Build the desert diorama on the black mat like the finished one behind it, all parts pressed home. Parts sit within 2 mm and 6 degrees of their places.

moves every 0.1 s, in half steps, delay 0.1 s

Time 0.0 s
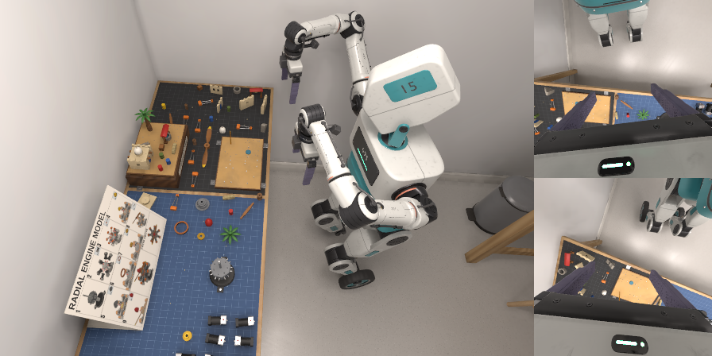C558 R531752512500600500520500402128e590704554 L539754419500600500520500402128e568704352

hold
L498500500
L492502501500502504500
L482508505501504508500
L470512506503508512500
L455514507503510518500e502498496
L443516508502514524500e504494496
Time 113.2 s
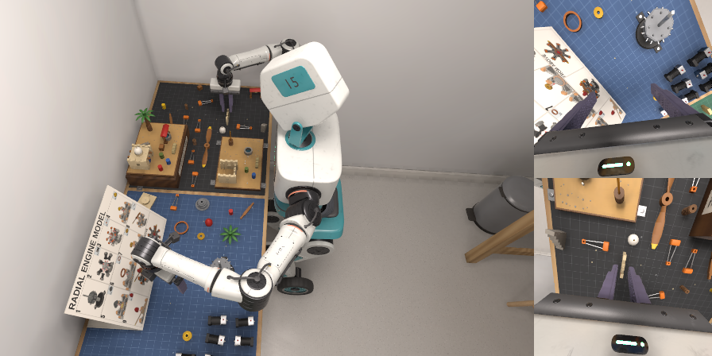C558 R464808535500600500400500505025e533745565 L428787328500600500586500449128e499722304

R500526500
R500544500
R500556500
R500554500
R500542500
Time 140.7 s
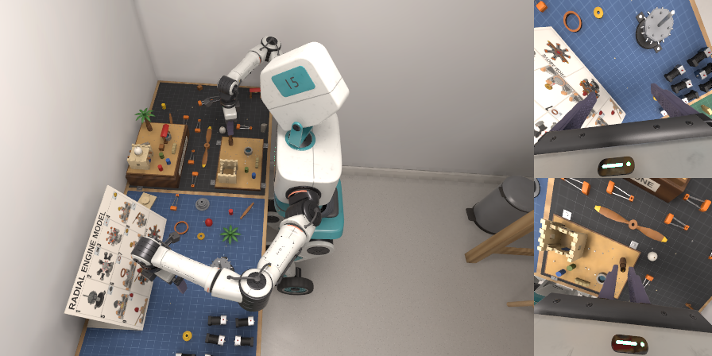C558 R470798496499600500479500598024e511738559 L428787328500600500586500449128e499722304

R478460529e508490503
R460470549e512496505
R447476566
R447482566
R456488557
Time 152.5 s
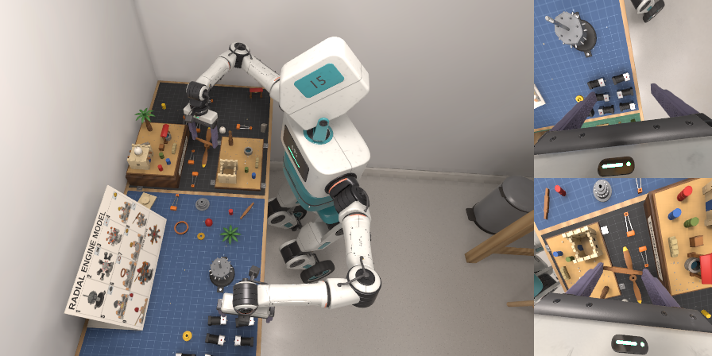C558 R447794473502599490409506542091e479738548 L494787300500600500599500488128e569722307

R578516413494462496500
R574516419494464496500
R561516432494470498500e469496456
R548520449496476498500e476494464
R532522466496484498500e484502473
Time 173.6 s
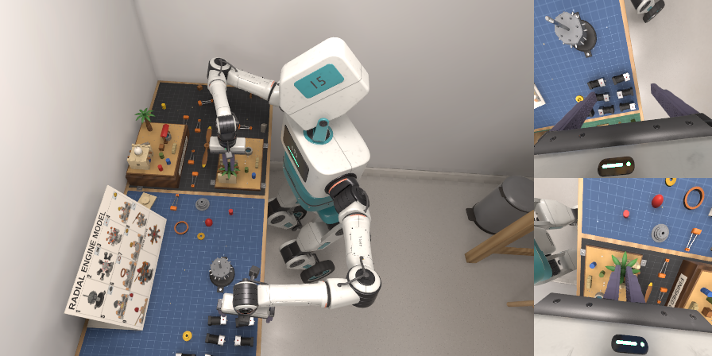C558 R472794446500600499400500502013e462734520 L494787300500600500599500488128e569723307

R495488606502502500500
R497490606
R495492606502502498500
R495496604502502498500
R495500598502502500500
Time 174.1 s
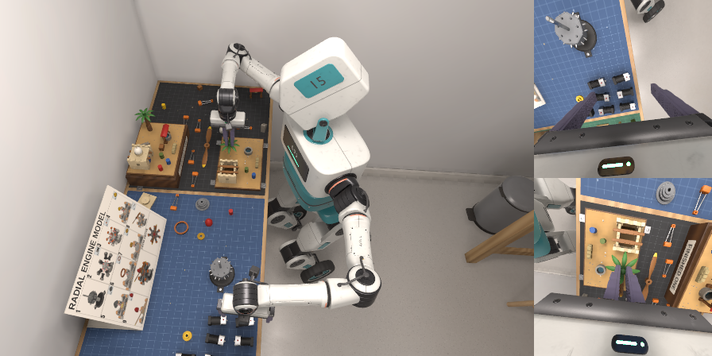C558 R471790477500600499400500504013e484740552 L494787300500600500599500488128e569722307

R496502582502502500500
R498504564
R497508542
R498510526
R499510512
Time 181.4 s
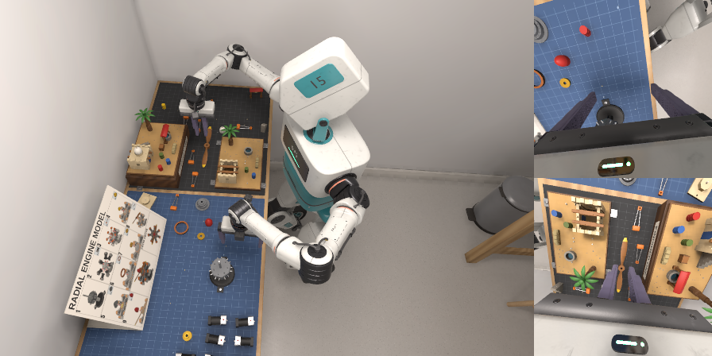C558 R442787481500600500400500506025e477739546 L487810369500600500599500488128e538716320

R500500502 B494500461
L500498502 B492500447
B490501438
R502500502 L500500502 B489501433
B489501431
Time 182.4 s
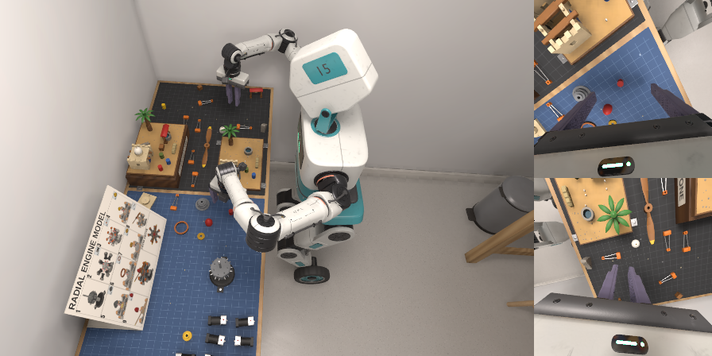C558 R475787528500600500410500543025e531739574 L475809407500600500588500452128e503716342

hold
R496500498
L500500498
R500500500
L500500500
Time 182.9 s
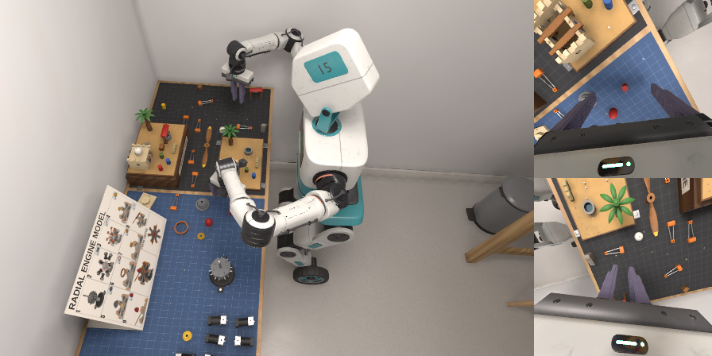C558 R478787530500600500411500546025e536739575 L474809410500600500586500449128e501716344

hold
hold
L500512496500502500460
L501524490500504500460
L501524490500506500460
L501518492
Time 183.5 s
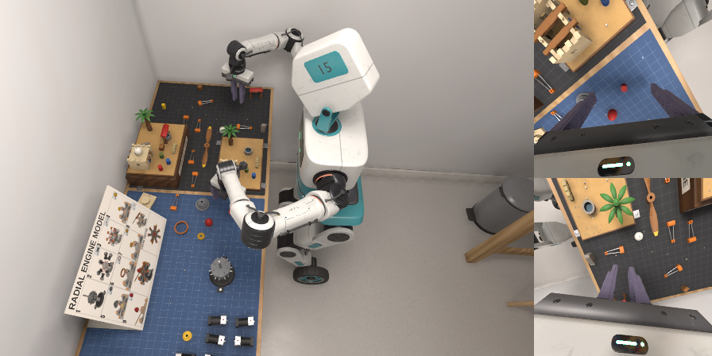C558 R478787531500600500411500546025e536739575 L474813408500600500585500447122e501718343

L500510496500502500460
L500504500500500500460
L500500500500500500460
L500500500500500500468
hold
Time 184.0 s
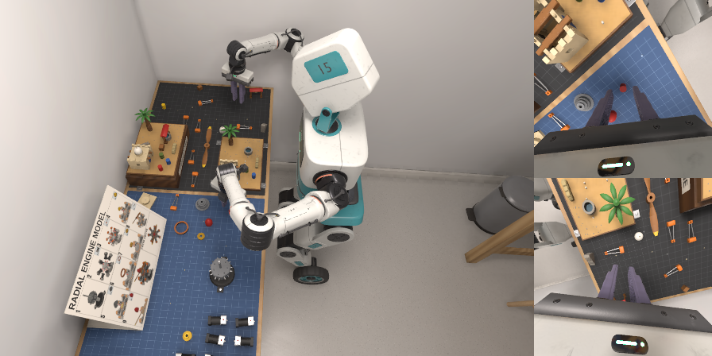C558 R478787531500600500411500546025e536739575 L474815408500600500584500446033e501719343

hold
L500514500
L500528500
L500540500
L500542502
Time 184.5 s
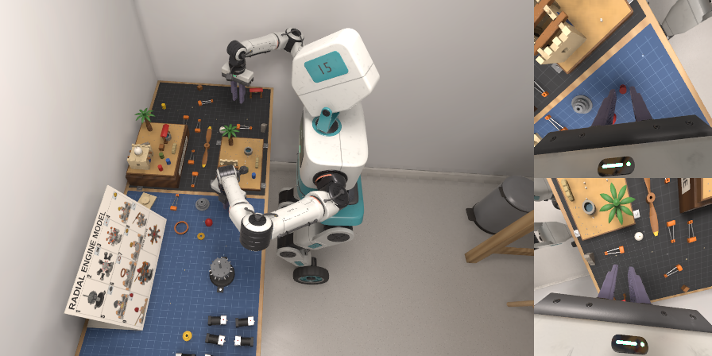C558 R478787531500600500411500546025e536739575 L474820408500600500584500446033e499722343

L500532500
L500520500
hold
L500502500
hold
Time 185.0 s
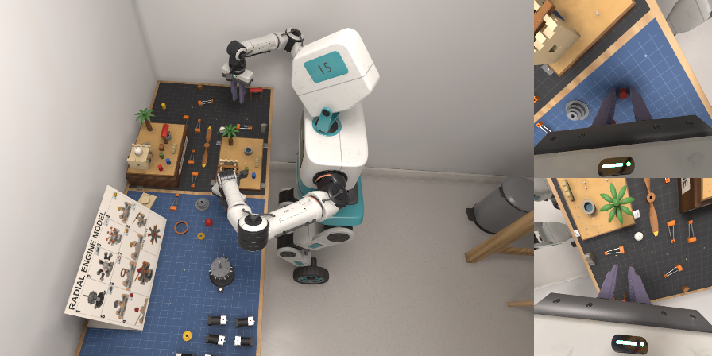C558 R478787531500600500411500546025e536739575 L474825408500600500584500446033e498724344

L500500500500500500477
hold
hold
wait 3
L504488506500500500493
L509466517e501478514
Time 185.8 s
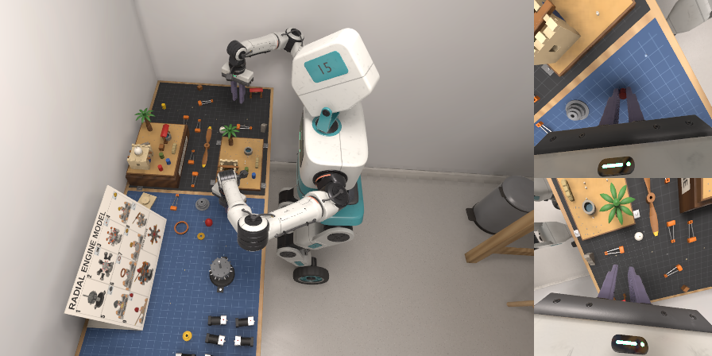C558 R478787531500600500411500546025e536739575 L474825408500600500584500446016e498724344

L516448533e500464522
L524440552
L531450566
L537468577
L538488581
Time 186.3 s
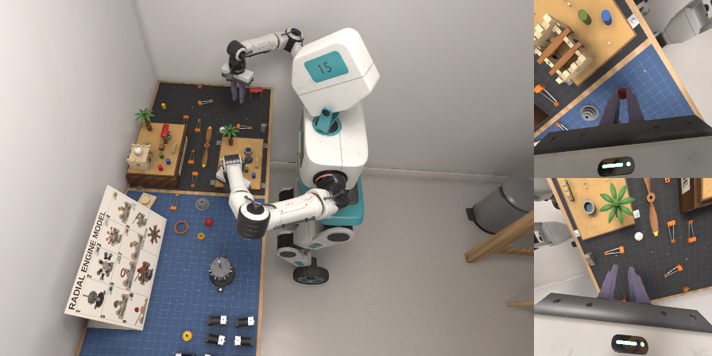C558 R478787530500600500411500546025e536738575 L480813419500600500584500446015e497716351

L536502581
L533512572e481498573
L528518560e486502563
L519522543e489506547
L512524527
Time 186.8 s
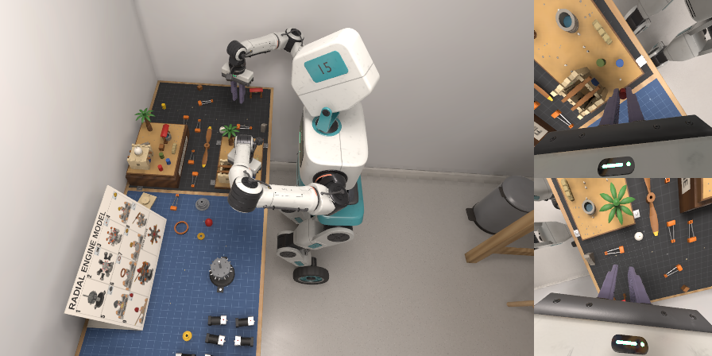C558 R478787531500600500411500546025e536739575 L489813439500600500584500446015e491714370

L507522513
L502516504
L500510500
L500504500
hold
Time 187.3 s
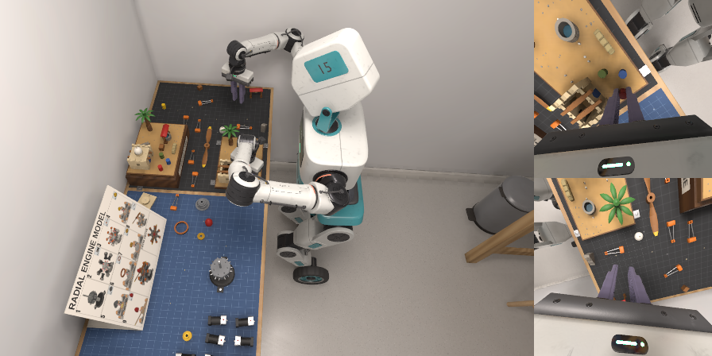C558 R478787531500600500411500546025e536738575 L491818442500600500584500446015e489717375

hold
L500504500
L500508500
L500512500
L498514500
L498520500
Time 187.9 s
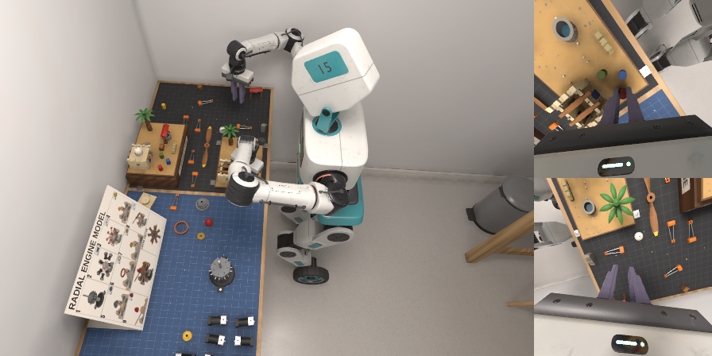C558 R478787531500600500411500546025e536738575 L491820443500600500584500446015e489717376

L500524500
L500526500
L500534500
L500534500
L500528500
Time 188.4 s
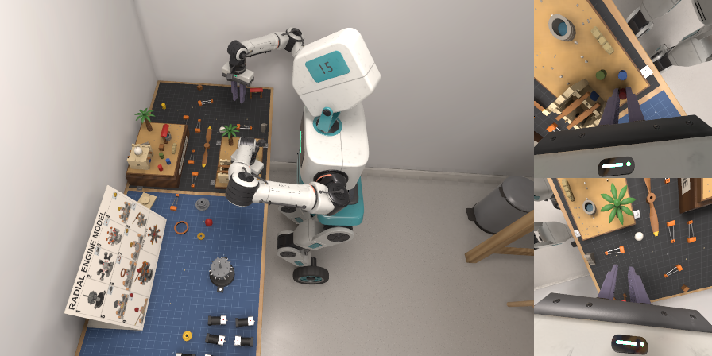C558 R479787530500600500411500546025e536738575 L491822443500600500584500446016e488719376

L500512500
L500500500
L500496500
hold
hold
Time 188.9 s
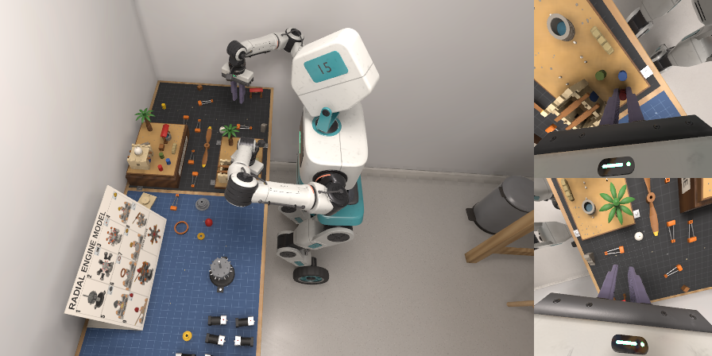C558 R478787531500600500411500546025e536739575 L491822443500600500584500446015e488719376

hold
L500500500
hold
hold
hold
L500500500500500500512
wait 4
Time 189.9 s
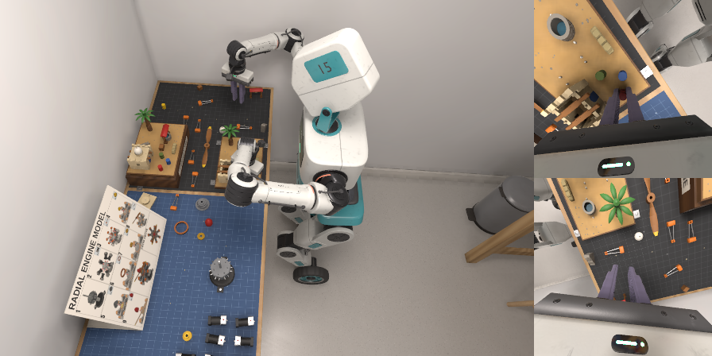C558 R478787530500600500411500546025e536738575 L491822443500600500584500446017e488719376

hold
hold
R493508508498506500500 L500488500
R483518515498516502516 L500472500
R470526528496530504500 L500460500
R459530541492544505500 L500456498
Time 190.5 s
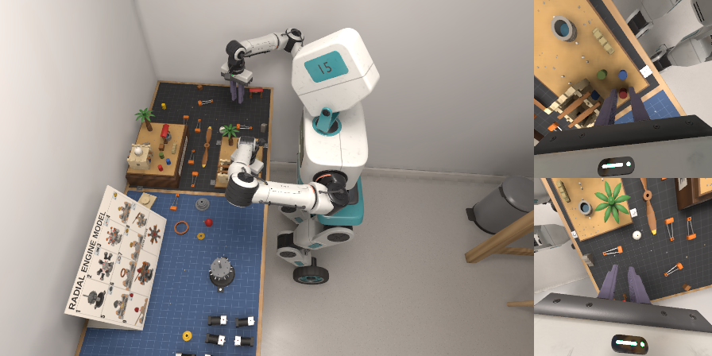C558 R476789533499600499415500553025e537740575 L491818443500600500584500446027e489717375

R448534553489554509500 L499458488
R440536560491562511500 L500462472
R435534564493564514500 L499464450
R433534566495564514500 L497466428
R433534566495564514500 L498468412e538486410
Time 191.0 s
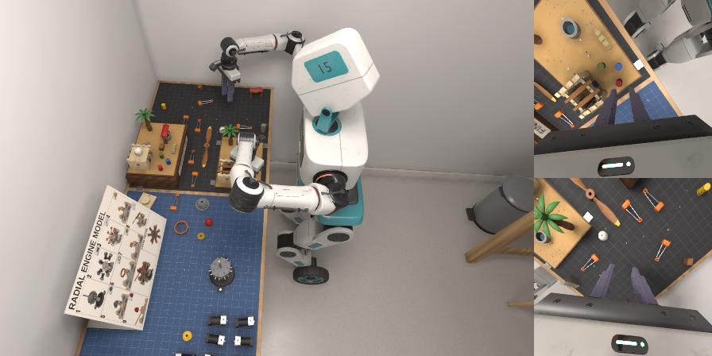C558 R462798546490599494450500586041e539743576 L490808437500600501584501446027e493713366

R433532566497566516500 L497472404e547490405
R435530568499566516500 L498476412
R435526570501564516500 L499480428
R435526570503564516500 L499486452
R435524572505566516500 L498490472
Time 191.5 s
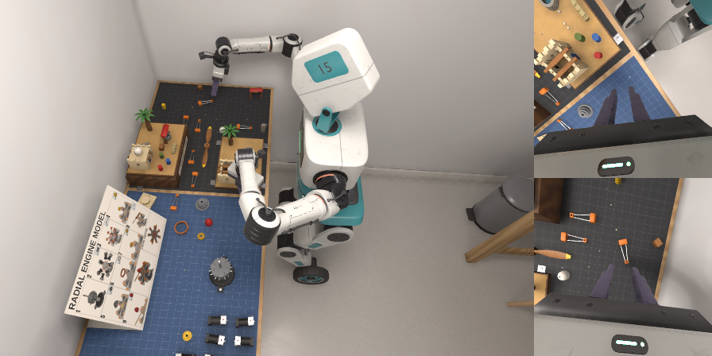C558 R445806565476597502508500600041e535746575 L490801414500600501584501446027e504712342

R437520570507564515500e459502479 L499494486
R441516566507562515500e452498475 L500498496498500500500
R448512559507554513500e454500471
R461512547507542509500e458504471
R472508530508528507500e469506478
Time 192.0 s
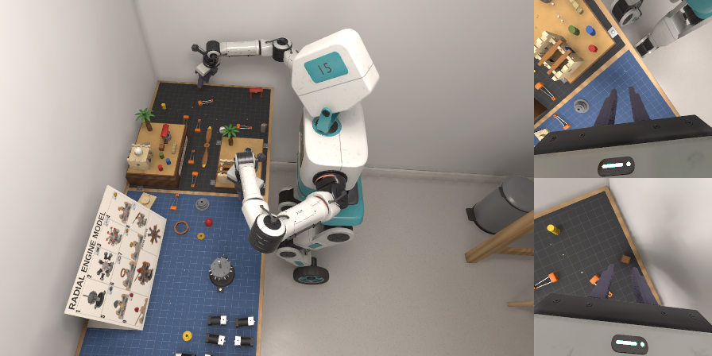C558 R428812584471593524564500577041e522747567 L490799410500600500584500446027e507712339

R483504517506516504500
R491500507502508502500
hold
hold
R498514498
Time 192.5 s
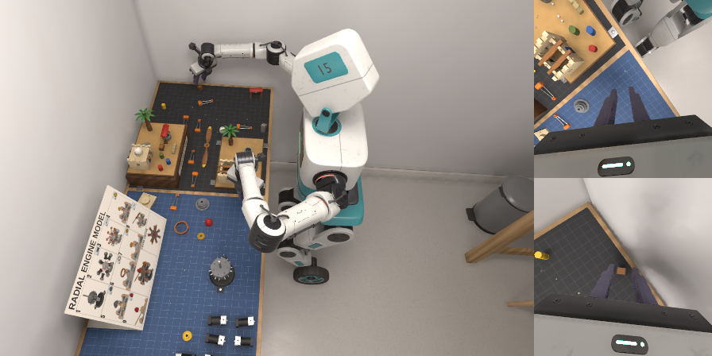C558 R425813588472591529573500569041e519748565 L490799410500600500584500446027e507712339

R498530498
R498542496
R498544496
R498534498
R500520500500498500475
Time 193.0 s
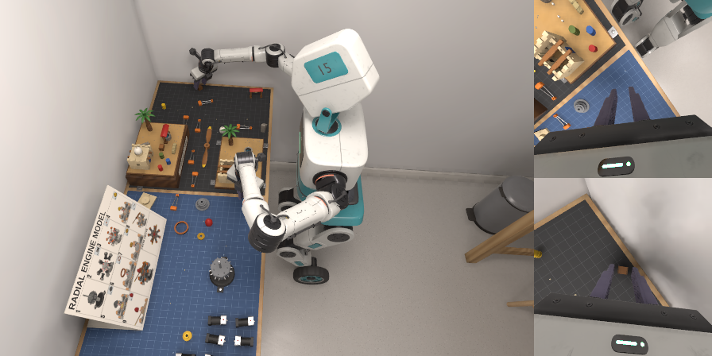C558 R425822587472591529572500569041e518751564 L490799410500600500584500446027e507712339

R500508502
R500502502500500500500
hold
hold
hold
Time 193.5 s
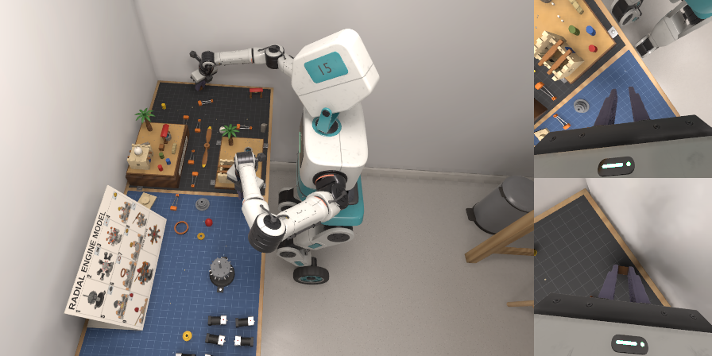C558 R424824587472591529572500569023e518752564 L490800410500600500584500446027e507712339

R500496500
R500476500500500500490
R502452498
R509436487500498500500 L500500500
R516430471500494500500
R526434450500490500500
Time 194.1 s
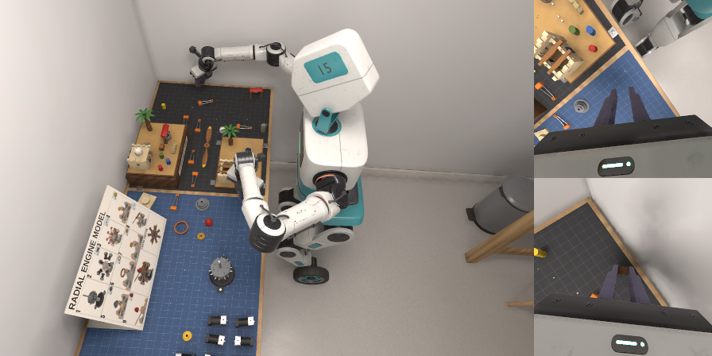C558 R425815586471591529572500570024e520749565 L490800410500600500584500446027e507712339

R537442428500488498500
R546452413500484498500
R551458403498482498500
R553462399498482498500
R553464397498482498500
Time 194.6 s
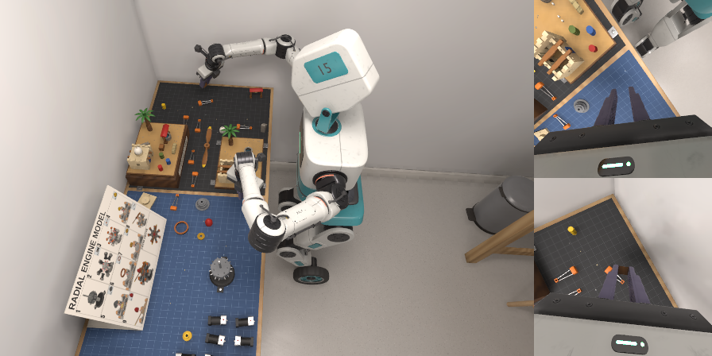C558 R436800566468591526562500578023e529744571 L490800410500600500584500446027e507712339

R553468397498482498500e514486507
R553468397498482498500e506484502
R553470397498480498500e498484498
R553474397498480498500
R553472397500482498500
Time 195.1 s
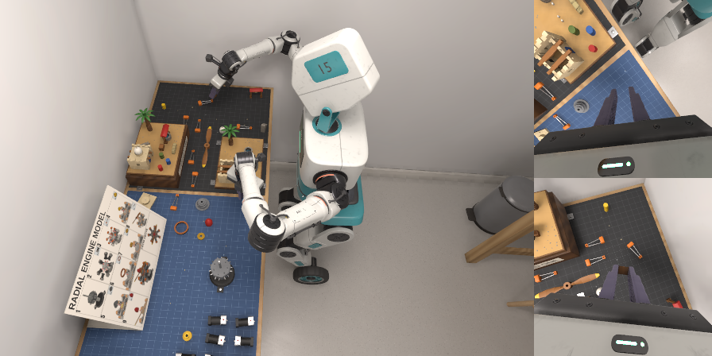C558 R451789537463591519546500589023e532739573 L490800410500600500584500446027e507712339

R553474397500482498500
R553476395498480498500
R553482395498480498500
R553488397498482498500e460476471
R553494397498482498500
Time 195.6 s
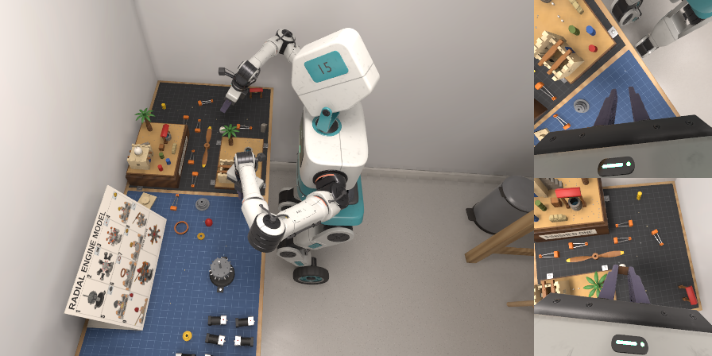C558 R465783512461591513531500595023e525736569 L490800410500600500584500446027e507712339

R555504398500480498500
R555514398500480498500
R551528401498482500500
R549544407498484500500
R542560421498486498500e448512438
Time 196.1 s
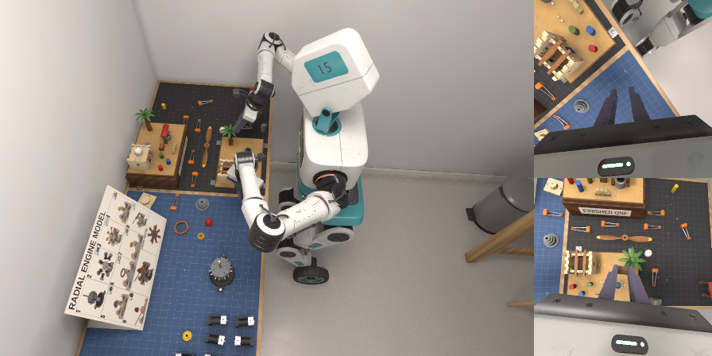C558 R479785485459591507515499599023e510732555 L490800410500600500584500446027e507712339

R534572438498488498500
R523578459498490500500
R514580477
R505574490500498500500
R502564496
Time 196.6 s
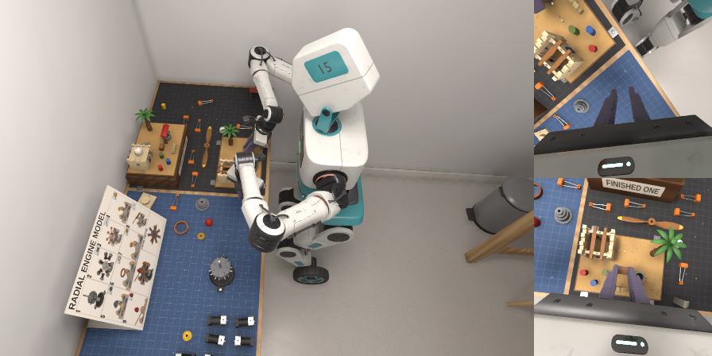C558 R487805470459591502505500600023e500740542 L490800410500600500584500446027e507712339

R500546500
R500528502
R500512502
R500504500
hold
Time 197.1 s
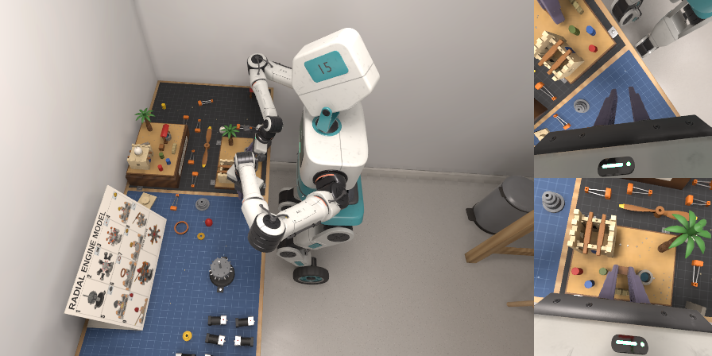C558 R488816470459591502505500600023e499747541 L490800410500600500584500446027e507712339

hold
R498508500
R496516500500500498500e500502500
R498518500
R500516500
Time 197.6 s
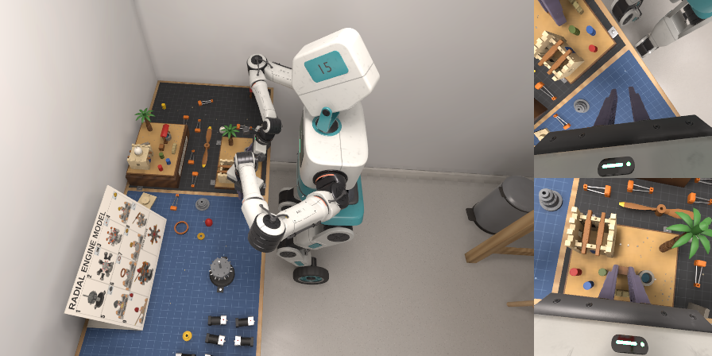C558 R487818470460592502505500600023e499747541 L490799410500600500584500446027e507712339

R500520500
R500522500
R500526500
R500534500
hold
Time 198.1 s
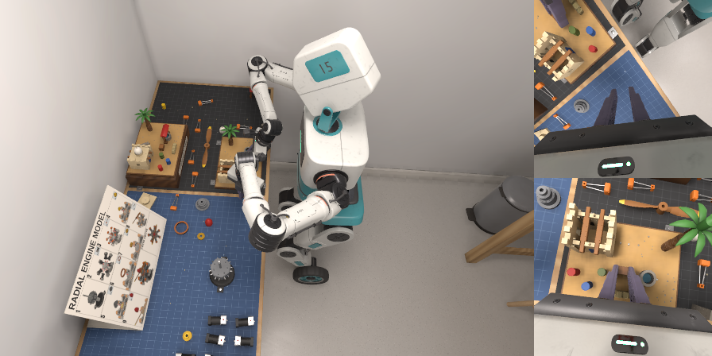C558 R487820470459591502505500600023e499749541 L490799410500600500584500446027e507712339

hold
R500520500
R500508500
R500504500
hold
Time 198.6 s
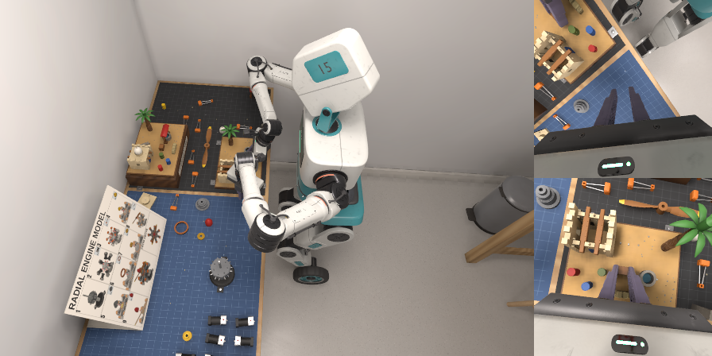C558 R487820470459591502505500600023e499749541 L490800410500600500584500446027e507712339

hold
hold
R500500500500500500500
hold
hold
hold
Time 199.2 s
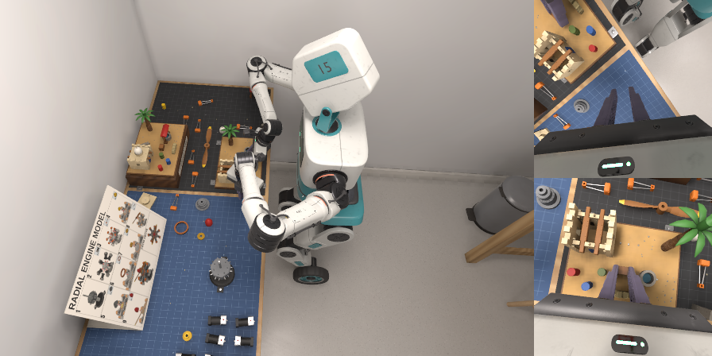C558 R487820470459591502505500600023e499749541 L490799410500600500584500446027e507712339

R500500500500500500511
hold
hold
hold
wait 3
R500480500500500498500
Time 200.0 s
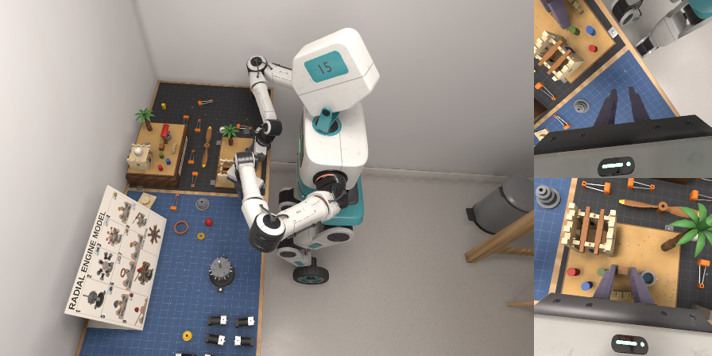C558 R487820470459591502505500600034e499749541 L490799410500600500584500446027e507712339

R500456500
R502442500499500488500
R506440500500500474500
R512444501499500460500
R516450499497500450500
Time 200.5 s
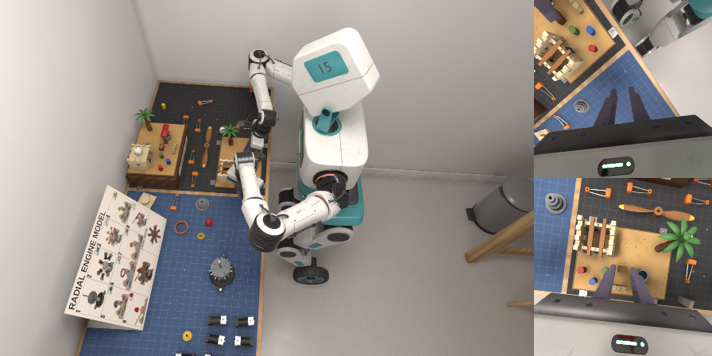C558 R488807470472596502505499600034e500743543 L490799410500600500584500446027e507712339

R512460499497500456500
R508474499498500470500
R506488498499500486500
hold
hold
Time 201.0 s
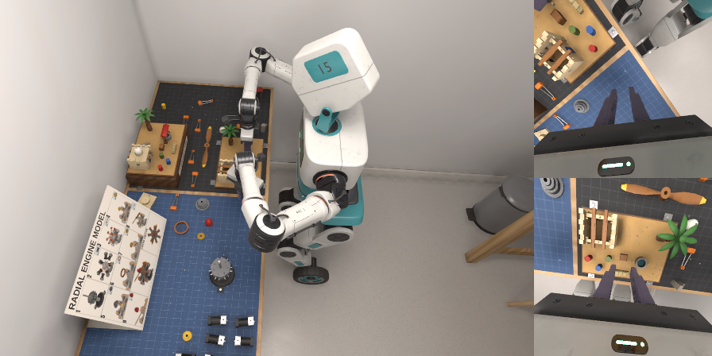C558 R490799469500600500505500600034e500740543 L490800410500600500584500446027e507712339

R500500500500500500500
hold
B500500498
B500500491
B500500479
B500500467
L500500502 B500500455
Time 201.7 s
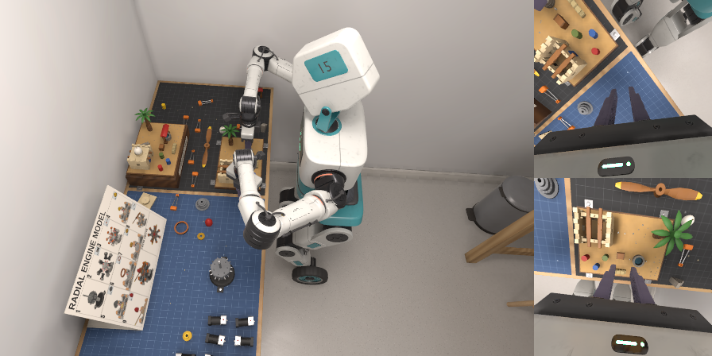C558 R492799474500600500510500599034e506740548 L488800415500600500581500441027e501712343

R500500502 B500500445
L500500502 B500500437
R502500502 B500500431
B500500426
B500500423
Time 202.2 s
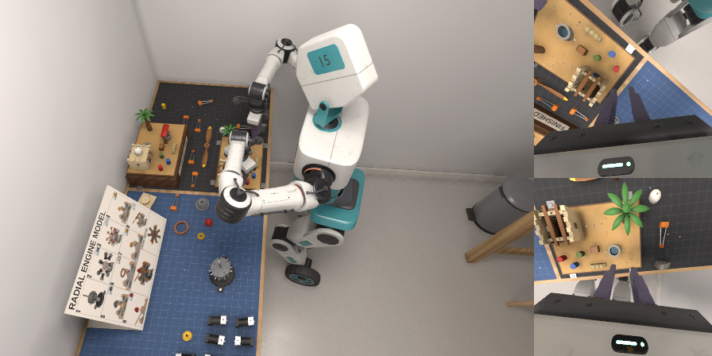C558 R502799494500600500534500594034e534740562 L484800437500600500564500423027e479712365

B500500423
B500500426
L500500500 B500500430
B500500435
B500500442
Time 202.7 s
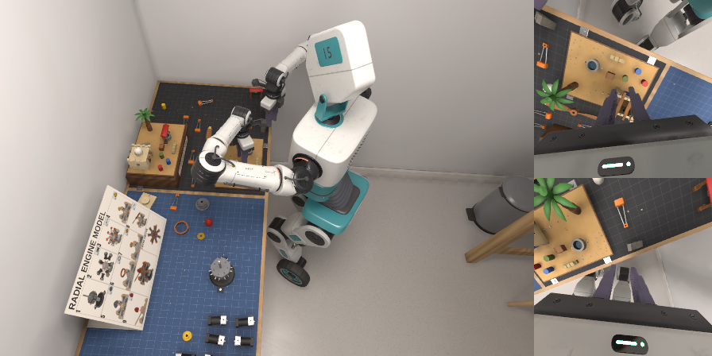C558 R517799511500600500557500583034e562740568 L485800461500600500543500410027e464712389

B500500452
B500500463
B500500475
R498500500 L498500498 B500500488
R498500498
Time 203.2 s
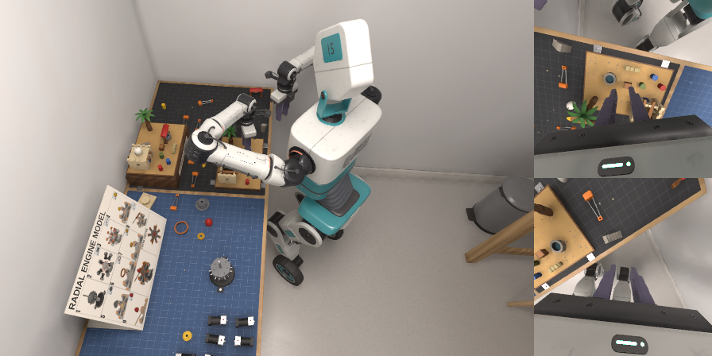C558 R528799519500600500568500573034e583740569 L489800474500600500529500404027e456712409

R498500498
hold
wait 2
L498500500500498500500
L492502495500490500500
L486502493500480500500
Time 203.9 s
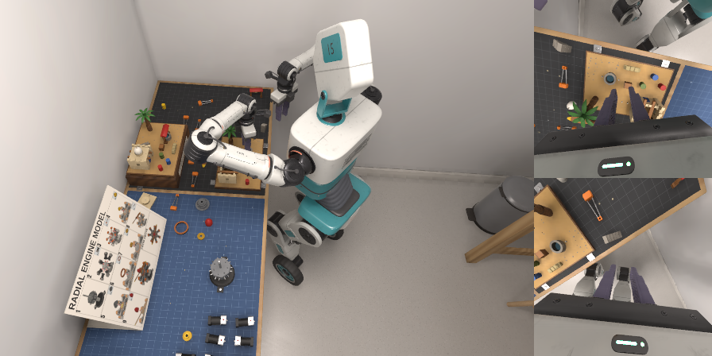C558 R528799519500600500568500573034e583740569 L489800474500600500530500405027e456712409

L475502486500466500500
L463504481500452500520
L456504477500442500500
L452502475500436500500e503504456
L450502474500432500500e505502456
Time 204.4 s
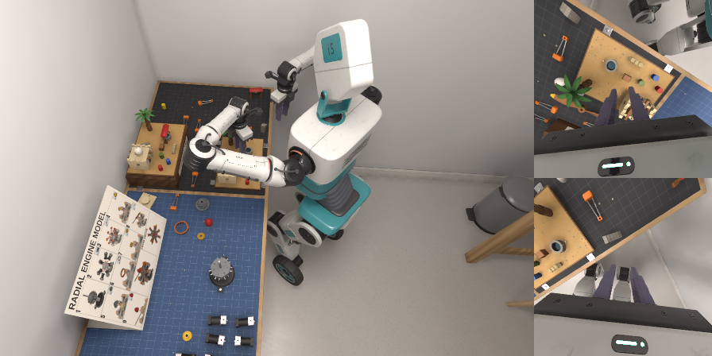C558 R528799519500600500568500573034e583740569 L479800469500600500566500425036e456714399

L450502474500430500500e501512458
L448502474500432500500e495530456
L450502472500432500500
L450500472498432502500
L450498474498432502500e500526468
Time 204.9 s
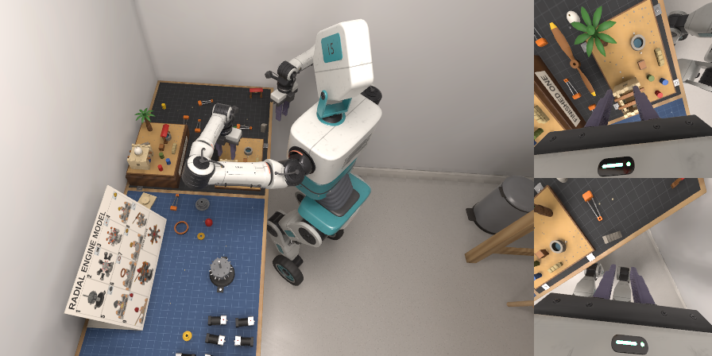C558 R528799519500600500568500573034e583740569 L467801462501600501597499475047e456719389

L448498474500432500500
L448498472500432500500
L450496474500432502500
L450496474500432502500
L450496474500432500500e504520478
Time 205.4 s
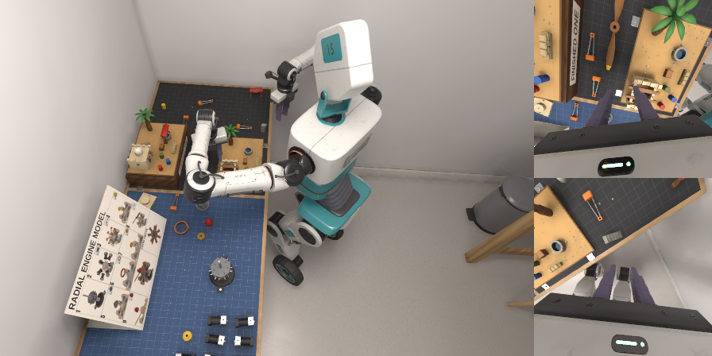C558 R528799519500600500568500573034e583740569 L453800455500600501592500538047e457725380

L448494474500432500500
L450492472498432500500
L450488474498432500500
L450488474500432500500
L450486474500432502500
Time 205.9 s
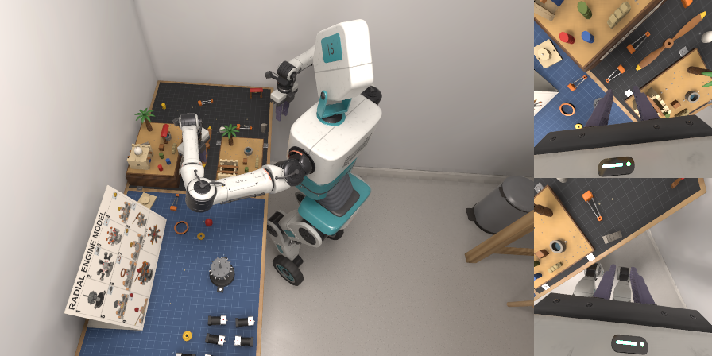C558 R528799519500600500568500573034e583740569 L438798447501600500545500589047e458729374

L450486472500432502500
L450484474500432500500
L448484474500432500500e502492500
L448486474498432500500e502488502
L450486474498432502500
